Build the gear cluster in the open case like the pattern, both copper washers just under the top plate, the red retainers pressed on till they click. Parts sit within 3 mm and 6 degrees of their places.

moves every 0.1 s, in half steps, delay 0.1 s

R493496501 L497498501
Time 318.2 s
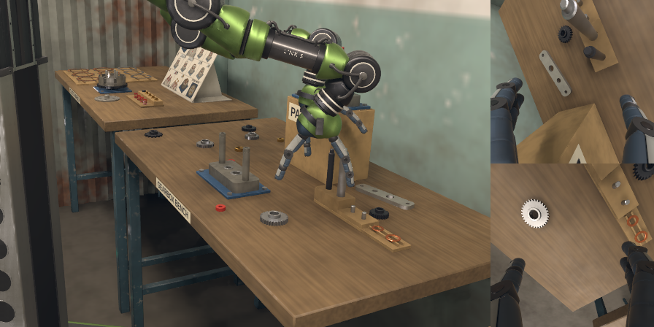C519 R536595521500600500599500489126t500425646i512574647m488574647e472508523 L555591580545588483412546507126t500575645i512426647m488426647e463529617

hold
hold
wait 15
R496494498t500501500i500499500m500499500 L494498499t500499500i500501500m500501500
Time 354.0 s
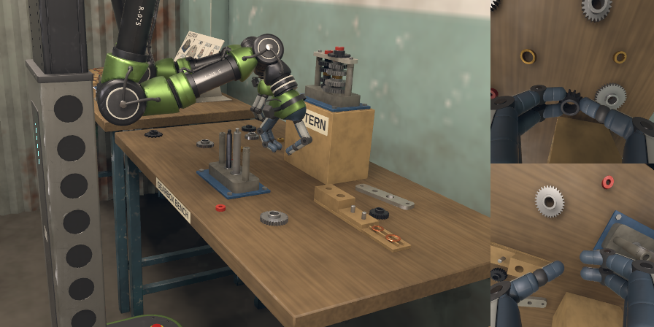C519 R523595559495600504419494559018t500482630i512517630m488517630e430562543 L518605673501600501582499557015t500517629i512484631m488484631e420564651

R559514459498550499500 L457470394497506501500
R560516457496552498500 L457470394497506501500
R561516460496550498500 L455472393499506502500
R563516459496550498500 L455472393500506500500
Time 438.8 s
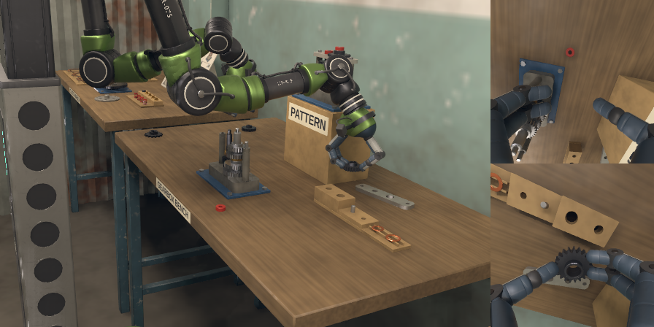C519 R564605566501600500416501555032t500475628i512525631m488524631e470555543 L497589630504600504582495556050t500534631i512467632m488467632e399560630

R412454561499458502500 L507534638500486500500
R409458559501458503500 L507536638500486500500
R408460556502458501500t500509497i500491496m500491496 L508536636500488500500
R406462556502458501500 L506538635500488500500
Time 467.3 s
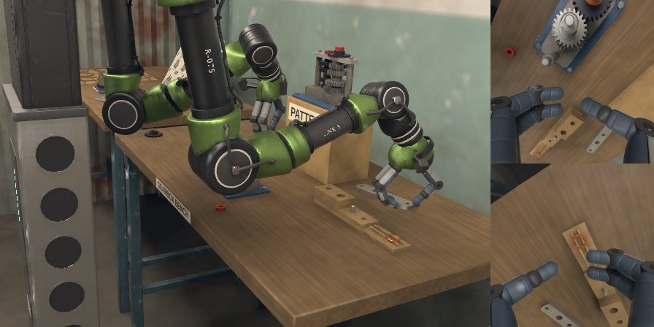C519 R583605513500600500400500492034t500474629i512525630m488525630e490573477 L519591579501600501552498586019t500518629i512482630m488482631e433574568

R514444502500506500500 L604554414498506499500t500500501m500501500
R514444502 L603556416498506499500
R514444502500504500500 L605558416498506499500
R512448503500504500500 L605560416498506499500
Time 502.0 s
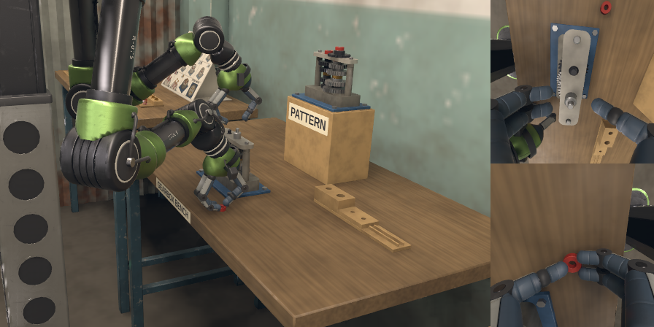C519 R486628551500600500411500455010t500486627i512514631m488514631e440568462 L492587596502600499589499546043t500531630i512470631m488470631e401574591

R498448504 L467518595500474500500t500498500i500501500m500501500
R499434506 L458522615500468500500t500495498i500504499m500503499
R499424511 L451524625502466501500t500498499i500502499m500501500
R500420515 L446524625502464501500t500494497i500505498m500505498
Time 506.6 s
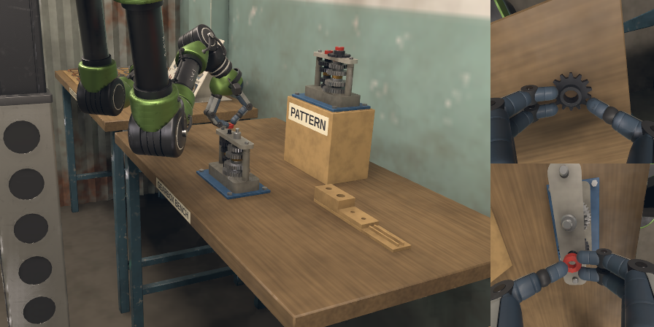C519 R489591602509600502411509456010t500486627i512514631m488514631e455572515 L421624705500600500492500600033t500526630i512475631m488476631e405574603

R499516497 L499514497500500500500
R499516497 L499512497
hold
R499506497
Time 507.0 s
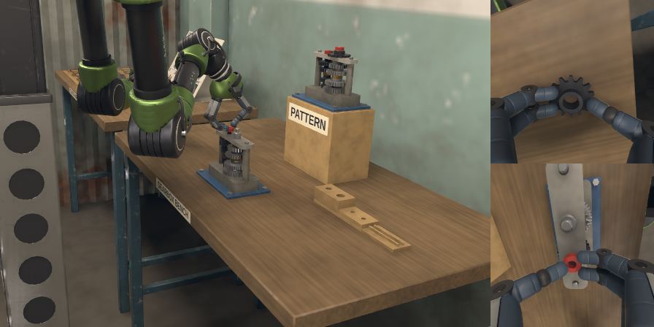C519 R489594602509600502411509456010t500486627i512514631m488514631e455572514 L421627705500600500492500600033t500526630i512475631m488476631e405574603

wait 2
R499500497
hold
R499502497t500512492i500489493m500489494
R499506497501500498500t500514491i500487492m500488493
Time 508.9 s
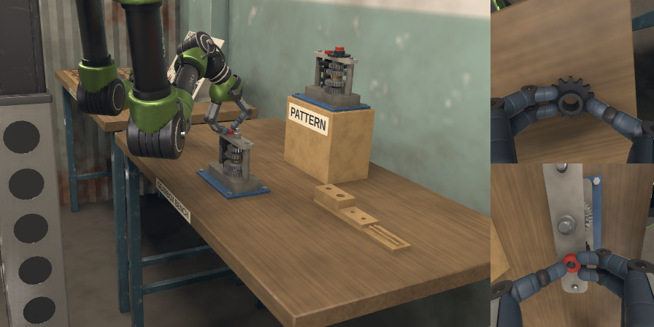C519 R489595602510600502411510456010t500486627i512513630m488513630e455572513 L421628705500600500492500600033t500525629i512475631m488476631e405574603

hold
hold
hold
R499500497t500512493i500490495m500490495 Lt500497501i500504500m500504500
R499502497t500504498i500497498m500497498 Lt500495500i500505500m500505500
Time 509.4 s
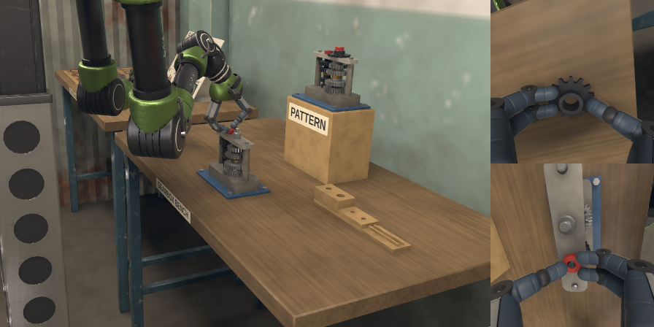C519 R489594602510600502411509456010t500486628i512513630m488513630e455572513 L421627705500600500492500600033t500526629i512475631m488476631e405574603

Rt500499500i500501500m500501500 Li500505500m500505500
R499498497t500498500i500502500m500502500 Lt500495500i500505500m500505500
R499492497t500496500i500504500m500504500 Lt500495500i500505500m500499500
R499484497t500495500i500505500m500505500 Lt500501500i500505500m500499500
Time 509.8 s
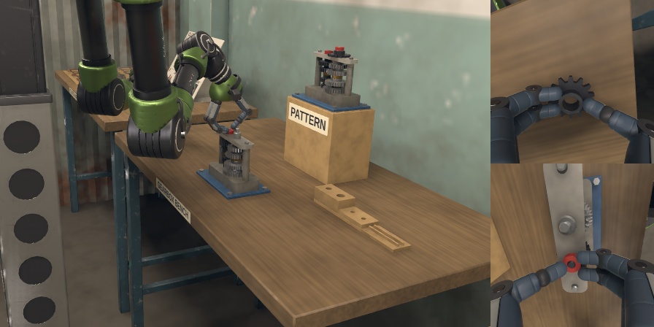C519 R489595602510600502411510456011t500485628i512514630m488514630e455572513 L421627705500600500492500600024t500521629i512480631m488479631e405574603

R499478497t500495501i500507500m500507500 Lt500498499i500501499m500503499
R499474497t500496501m500505500 Lt500494496i500504497m500507497
R499480497 Lt500489494i500507496m500509496
Rt500498501
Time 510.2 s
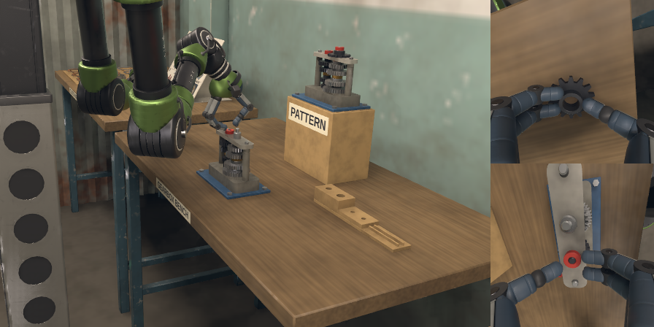C519 R489592602510600502411510456023t500480628i512520630m488520630e455572514 L421628705500600500492500600023t500520629i512481631m488480631e405574603

Lt500493497i500505498m500506498
Lt500494498
hold
R499498497
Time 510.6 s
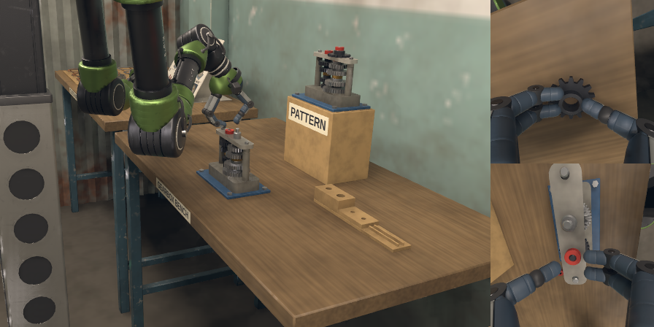C519 R489590602510600502411510456026t500478629i512521630m488521630e455572514 L421628705500600500492500600022t500520629i512482630m488480630e405573603

R499494497 L503488495
R500488496 L510470487500504500500
R503480495 L528450473500508500500
R505474489 L551436453500516500500
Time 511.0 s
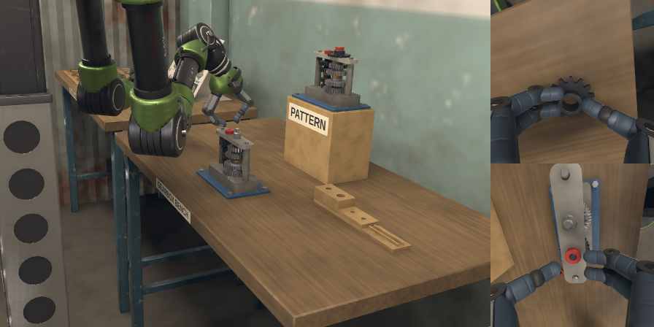C519 R489589602510600502411510456026t500478629i512521630m488521630e455571515 L422624704500600500494500600021t500519629i512482630m488480631e405574602

R507472481 L571432432500522500500
R510472474501500503500 L583434417500528500500t500493496i500506497m500507497
R513474467 L587440408500530500500t500492496m500508497
R519476458 L587446404500532500500t500491495i500507496m500509496
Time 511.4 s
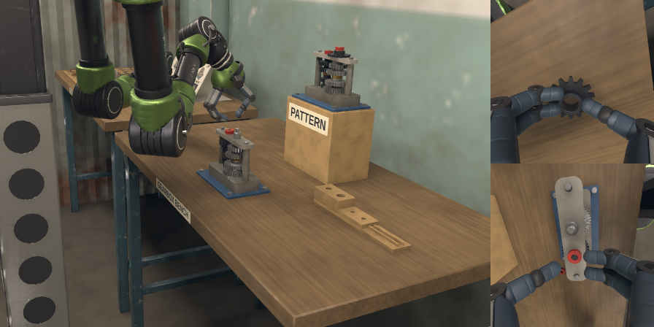C519 R490585599509600502411509456026t500478629i512521630m488521630e455572515 L433615694500600500506500600021t500519628i512482630m488480631e404574597

R522482453499500502500 L588450400498532499500
R524486449498500504500 L586452396498532499500
R524490447 L585454394498532499500t500492496
R525492446498500504500 L583454393498534499500
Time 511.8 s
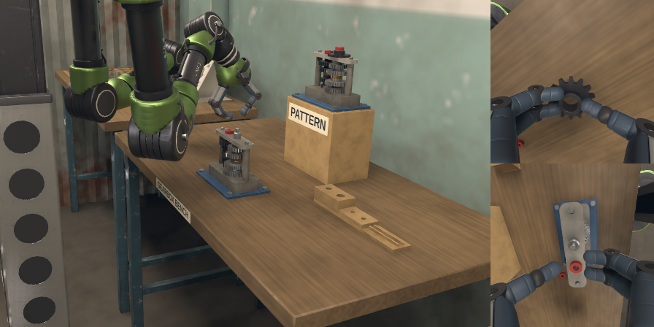C519 R494582592507600502411508456026t500478629i512521630m488521630e456572511 L447607679500600501523500597021t500519628i512482630m488480631e401574590

R526496444 L582456390498534499500
R525498446498500504500 L581458388498534499500
R525500446 L577460386498534499500
R525502446 L575460385499534497500
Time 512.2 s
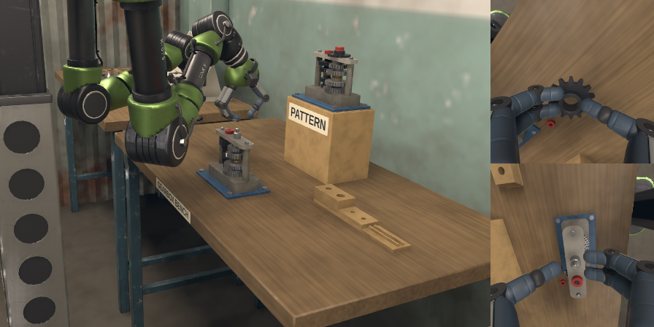C519 R499582582505600501411505455026t500478629i512521630m488521630e456573505 L462600659499600500543500590021t500519628i512482630m488480631e397574586

R525502446501500503500 L572462383498534499500
R525504446 L571462381498534499500
R527504446500500504500 L569464380498534499500
R527504446 L567464379498534499500
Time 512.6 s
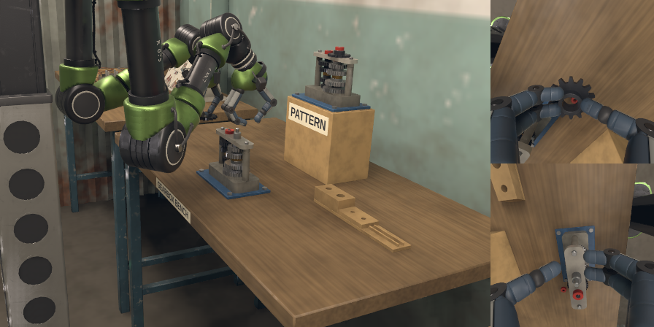C519 R502582575504600502411504455026t500478629i512521630m488521630e455574501 L472594643499600501557500582021t500519628i512482630m488480631e395574587

R525504446498500504500 L564466376498536499500
R525506446 L563466375498536499500
R524506447499500502500 L559468373498536499500
R524506449499500502500 L555470371498534499500
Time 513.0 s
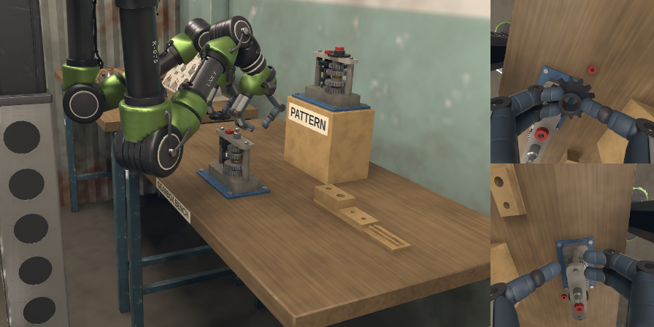C519 R507584565502600501411502455026t500478629i512521630m488521630e453574495 L484589621500600501574500567021t500519628i512482630m488480631e398574590

R522504453499500502500 L552474370498534499500
R519504460499500502500 L551476367498534499500
R513504467 L543486379498532499500
R510504474 L534498399498526499500t500493497i500508496
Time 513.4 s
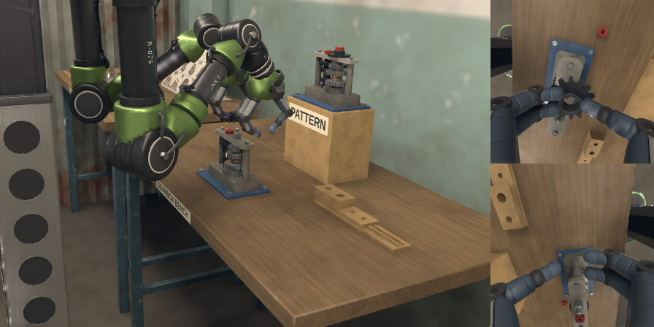C519 R511584559500600501411501455026t500478629i512521630m488521630e451574492 L492585600500600501585500552021t500519628i512482630m488480631e404574591

R507502481 L520506428498518499500
L510506459
hold
hold
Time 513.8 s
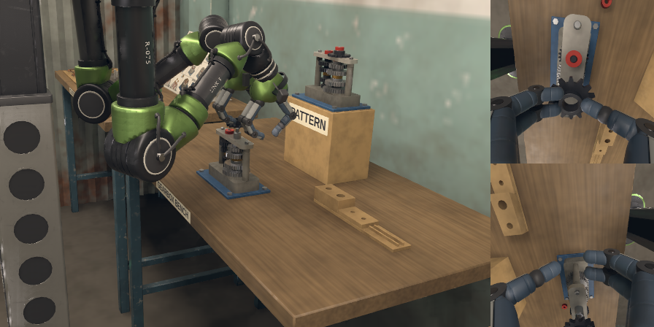C519 R512585556500600501410500455026t500478629i512521630m488521630e450574491 L495586591500600501589500546021t500519628i512482630m488480631e405574591

hold
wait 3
L497500501
R497498501
hold
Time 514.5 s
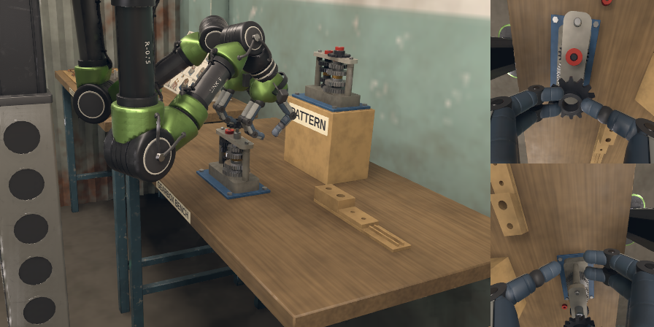C519 R512585556500600500410500455026t500478629i512521630m488521630e450574491 L495586591500600500589500546021t500519628i512482630m488480631e405574591

hold
hold
L498500499499500502500
L496502498496500505500
L497504497
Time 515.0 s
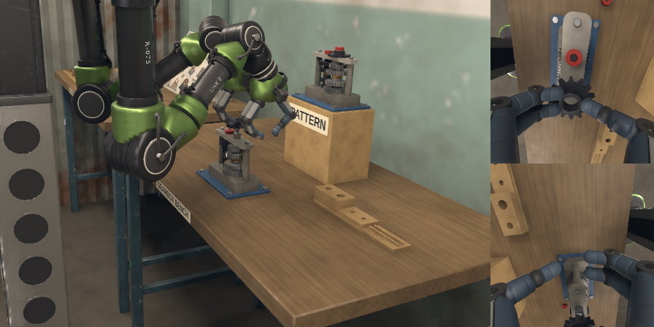C519 R512585557500600500410500455026t500478629i512521630m488521630e450574491 L495586591500600500589500546021t500519628i512482630m488480631e405574591

L496506498495500506500
L497510497
L498514499
L498518499499502502500
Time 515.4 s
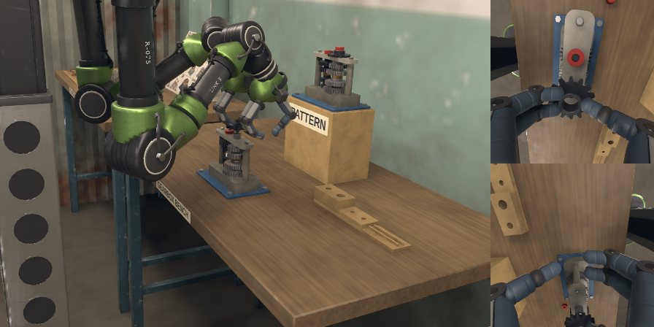C519 R512585557500600500410500455026t500478629i512521630m488521630e450574491 L495587591497600498589504545021t500519628i512482630m488480631e406574591

L498520499
L498522499
L498522499
L496524498
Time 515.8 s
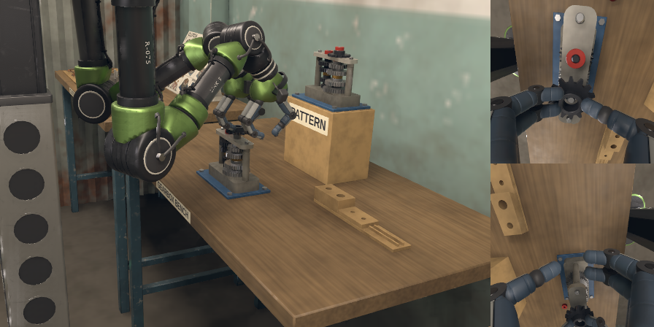C519 R512585557500600500410500455026t500478629i512521630m488521630e450574491 L495590591496600497589505545021t500519628i512482630m488480631e405574591

L496530498t500494499m500510495
L496530498t500492497i500506498m500509496
hold
L496528500
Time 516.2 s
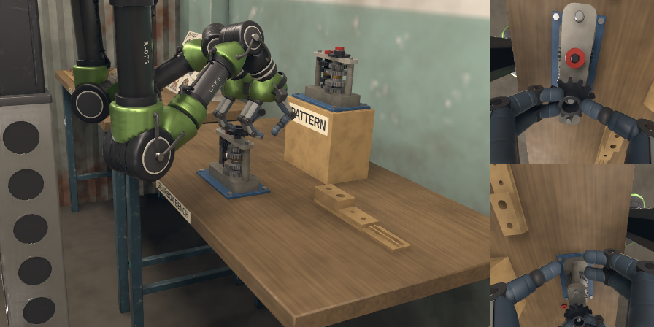C519 R511585556500600501410501455026t500478629i512521630m488521630e450574491 L495591591497600498589503545020t500518626i512482628m488480630e405574591

R502500501499500502500
hold
hold
hold
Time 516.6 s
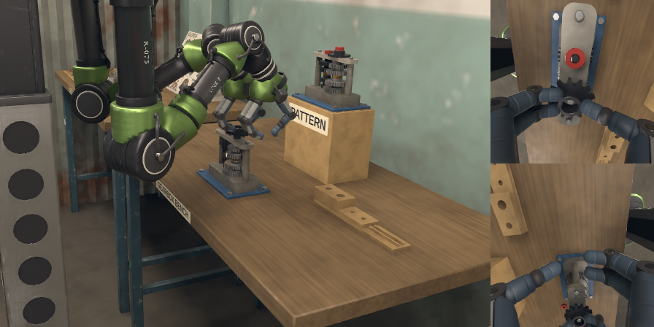C519 R511585556500600500410500455026t500478629i512521630m488521630e450574491 L495591591497600498589504545020t500518625i512481628m488479630e405574591

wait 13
L497516501
L497508501
L497498501
L497492501
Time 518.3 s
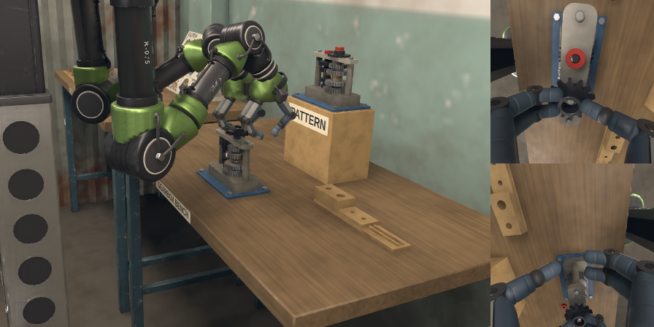C519 R512585556500600500410500455026t500478629i512521630m488521630e451574491 L495591591496600498589504545020t500518626i512481628m488479630e405574591

L496492498
L496492498
L496494498
hold
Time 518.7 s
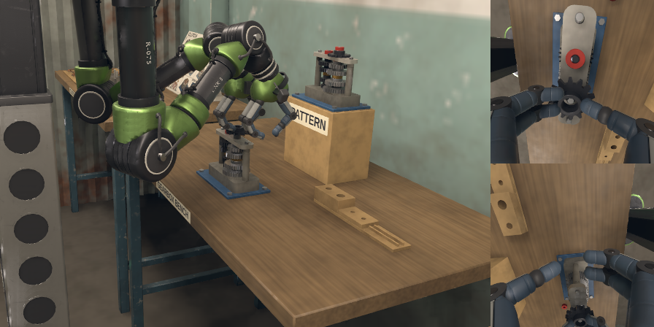C519 R512585557500600500410500455026t500478629i512521630m488521630e451574491 L495591591496600497589505545020t500518627i512482630m488479630e405574591

hold
hold
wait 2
L499498502501500503500
Lt500492496i500507496m500509497
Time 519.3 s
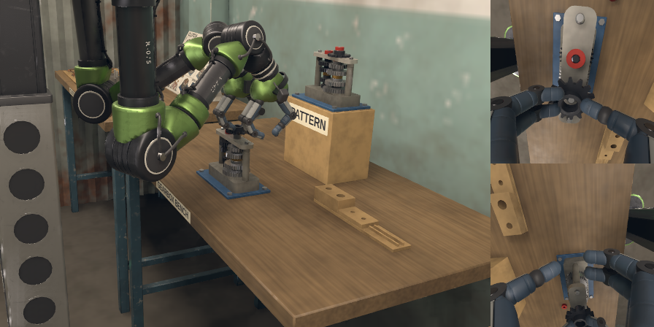C519 R512585557500600500410500455026t500478629i512521630m488521630e451574491 L495590591496600497589505545020t500518627i512482630m488479630e405574591

hold
L497500501
L497500503502500501500
hold
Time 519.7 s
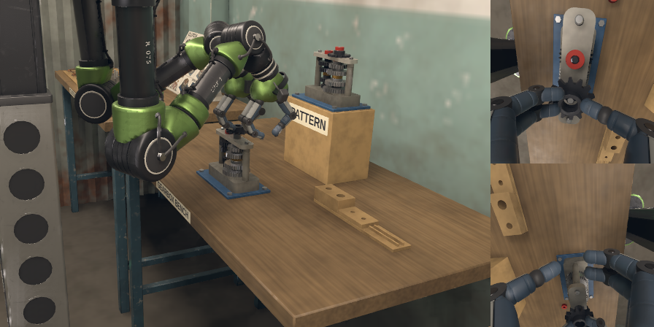C519 R512585556500600500410500455026t500478629i512521630m488521630e450574491 L495590591495600498589506545020t500518627i512482630m488479631e406574591

L497500501
L498502499
L498506499
L498512499
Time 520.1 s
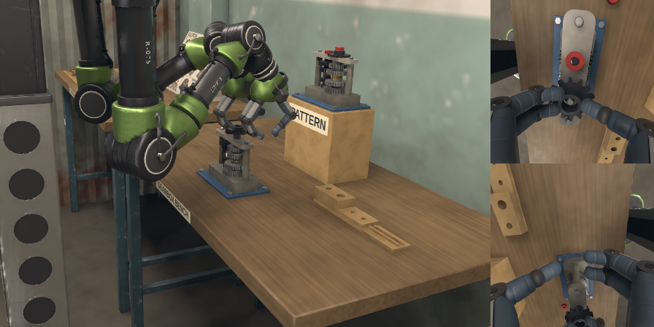C519 R512585556500600500410500455026t500478629i512521630m488521630e450574491 L494591592494600498589506545020t500518627i512482630m488479631e406574591

hold
hold
hold
hold
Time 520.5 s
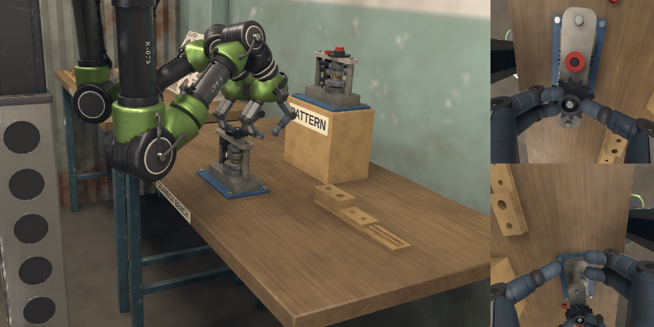C519 R512585557500600500410500455026t500478629i512521630m488521630e450574491 L494592592494600498589506545020t500518627i512482630m488479631e405574591

L498504499
L498508499
L498512499
L498512499
L498508499
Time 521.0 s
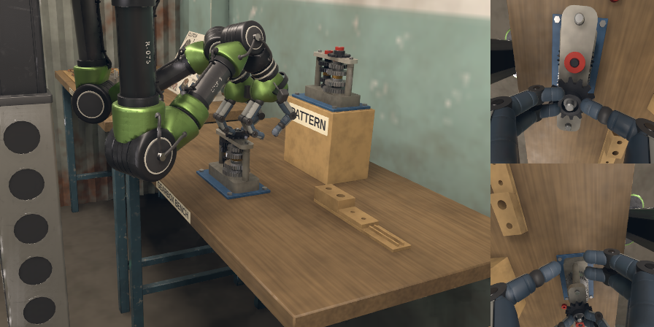C519 R512585557500600500410500455026t500478629i512521630m488521630e450574491 L494594592494600498589506545020t500518627i512482630m488479631e405574591

hold
hold
hold
Lt500494497i500506496m500506498
L498496499t500498499i500502499m500502499
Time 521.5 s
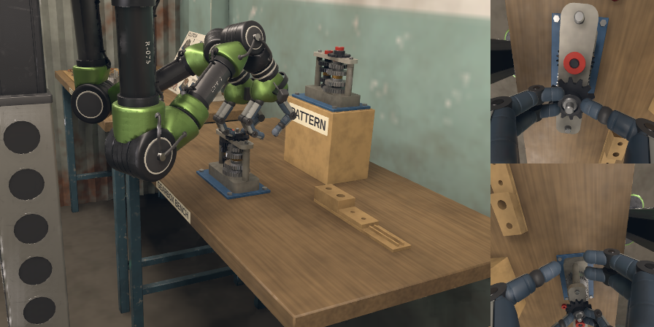C519 R512585557500600500410500455026t500478629i512521630m488521630e450574491 L494594592494600498589506545020t500518627i512482630m488479631e404574591

L498486499t500501500i500499500m500499500
L498474499t500502500i500498500m500498500
L498460499t500503500i500496500m500497500
L498452499t500503500i500495500m500497500
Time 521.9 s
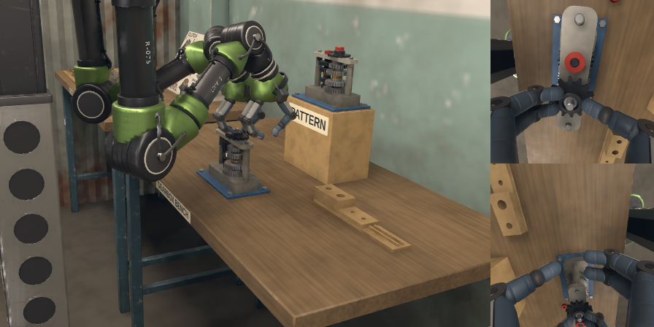C519 R512585557500600500410500455026t500478629i512521630m488521630e450574491 L494592592494600498589506545023t500520627i512481630m488478631e405574591

L498464499t500504501i500495500
L498478499t500504501m500499499
hold
Lt500502501
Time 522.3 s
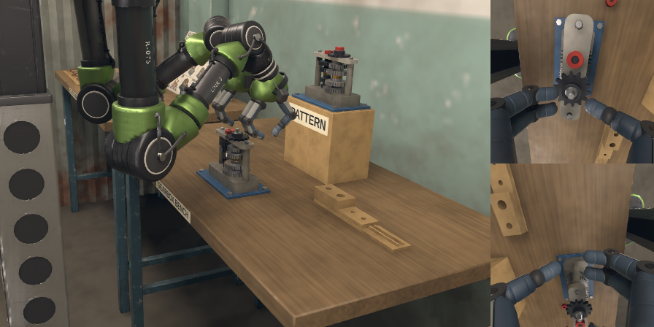C519 R512585556500600500410500455026t500478629i512521630m488521630e450574491 L494587592494600498589506545031t500524628i512476630m488475631e408574591

Lt500501501
hold
L497498512500498500500m500501500
L495496535500494500500t500496498i500503499m500503499
L491496566501488498500t500499500i500501500m500501500
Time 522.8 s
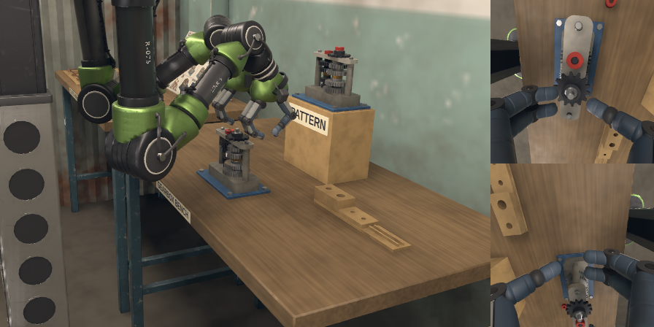C519 R512585556500600500410500455026t500478629i512521630m488521630e450574491 L494587593494600498589506545033t500526629i512476630m488475630e408574591

L488496598502482496500t500495498i500504499m500504499
L485502619502480496500t500499501i500501501m500502501
L481510630503478495500t500497500i500502500m500502500
L481524630504478495500t500502502i500499501m500499501
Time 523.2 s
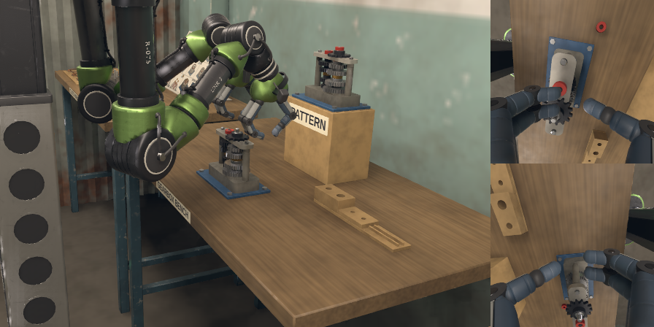C519 R512585556500600500410500455026t500478629i512521630m488521630e450574491 L493586608496600498584505553026t500522628i512478630m488478630e407574592

L484542625504478495500t500501501i500500501m500500501
L485564612503482497500
L487588595503484497500
L488606574503488497500
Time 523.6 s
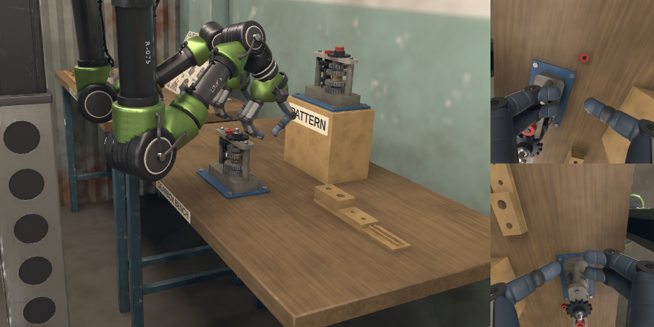C519 R512585557500600500410500455026t500478629i512521630m488521630e450574491 L491594628498600499578502563027t500523629i512478631m488478631e405574592

L492620551503490497500m500500499
L492618532
L494604517
L497576507
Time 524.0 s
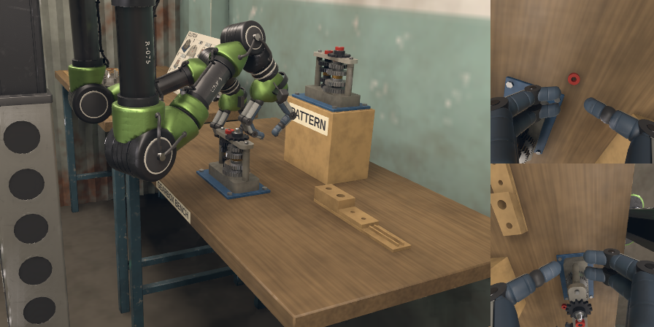C519 R512585557500600500410500455026t500478629i512521630m488521630e450574491 L490614637499600499574501567027t500523629i512478631m488479630e400574590

L497544501
hold
hold
hold
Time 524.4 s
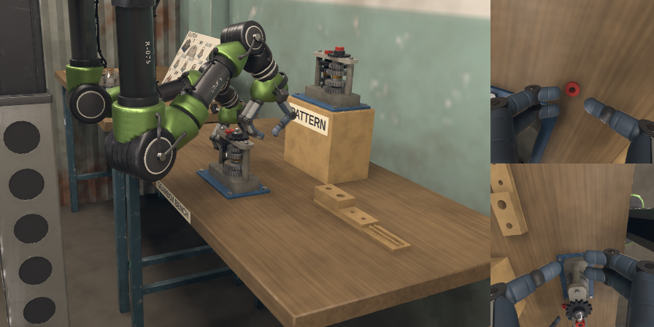C519 R512585557500600500410500455026t500478629i512521630m488521630e450574491 L489620637499600500574501567027t500523629i512478631m488478630e399574590

hold
L501520498501500498500
L503540499
L503550499
L503546499
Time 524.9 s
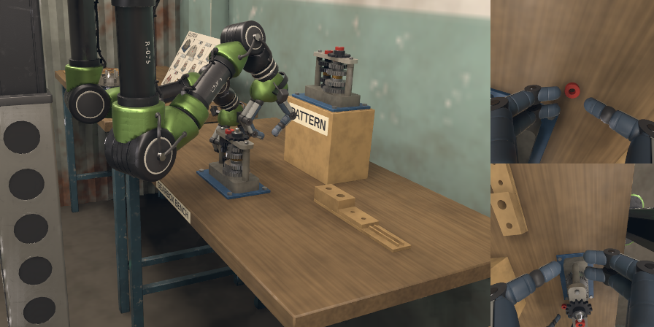C519 R512585557500600500410500455026t500478629i512521630m488521630e450574491 L490622637500600500574500567027t500523629i512478631m488478630e399574590

L500530500
L498516499
hold
hold
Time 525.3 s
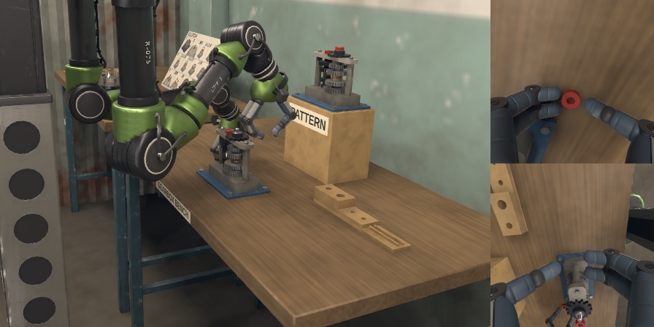C519 R512585557500600500410500455026t500478629i512521630m488521630e450574491 L490628638500600500574500567027t500523629i512478631m488478630e398574590

hold
Lt500496500i500505499m500504500
Lt500495500m500505500
Lt500495500i500505500
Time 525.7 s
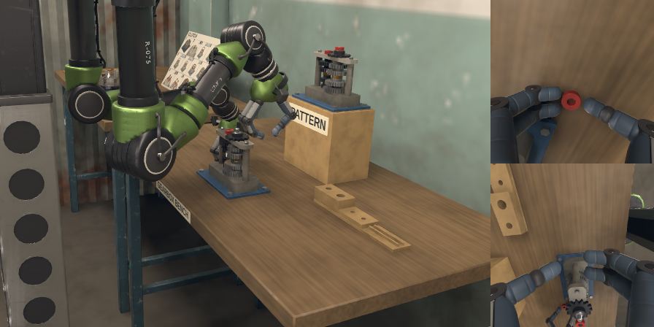C519 R512585557500600500410500455026t500478629i512521630m488521630e450574491 L490629637500600500574500567024t500521629i512480631m488480630e398574589

Lt500495500i500505500m500505500
Lt500495500i500505500m500505500
Lt500495500i500505500
Lt500498499i500501499m500501499
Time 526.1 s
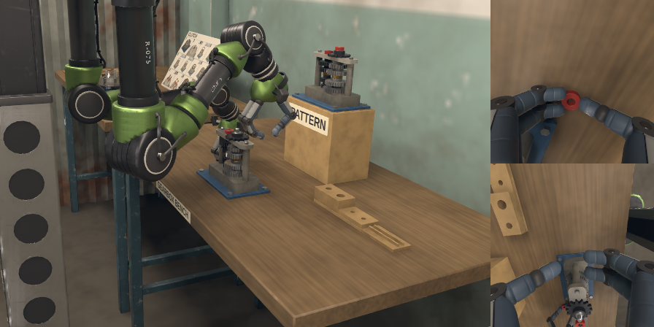C519 R512585557500600500410500455026t500478629i512521630m488521630e450574491 L490628637500600500574500567014t500516630i512485631m488485631e398574589

Lt500495496i500504497m500504497
Lt500491494i500507496m500507496
Lt500490494i500508496m500508496
hold
Li500509496
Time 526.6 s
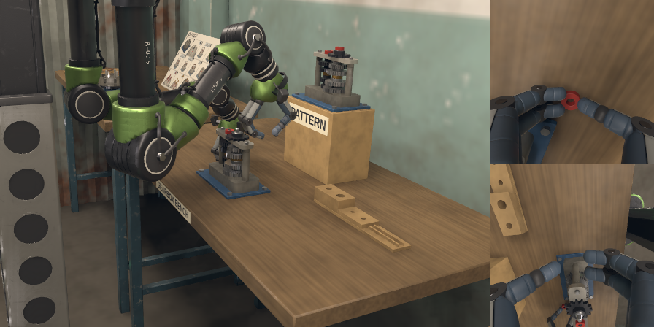C519 R512585557500600500410500455026t500478629i512521630m488521630e450574491 L490629637500600500574500567013t500514628i512485631m488484631e398574589

Lt500492496i500509495m500509496
hold
hold
L498476499
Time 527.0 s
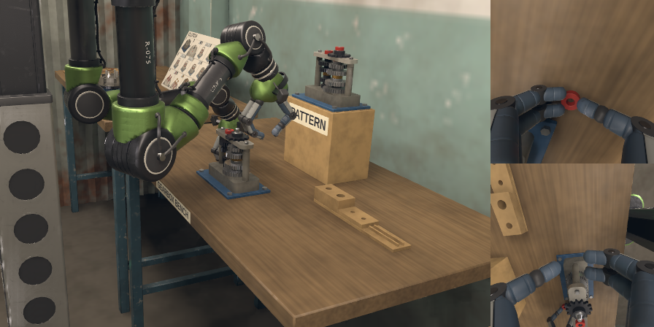C519 R512585557500600500410500455026t500478629i512521630m488521630e450574491 L490628637500600500574500567012t500514628i512485631m488484631e398574589

L499448497
L500412496
L501386489500502500500
L500370480
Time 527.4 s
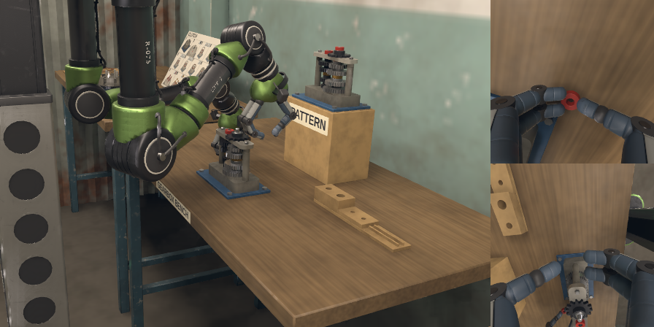C519 R512585557500600500410500455026t500478629i512521630m488521630e450574491 L490620637500600500574499567012t500514628i512485631m488484631e399574590

L500366471500504500500t500493497m500509494
L502370457498508499500
L503378442498510499500
L504394420499514502500
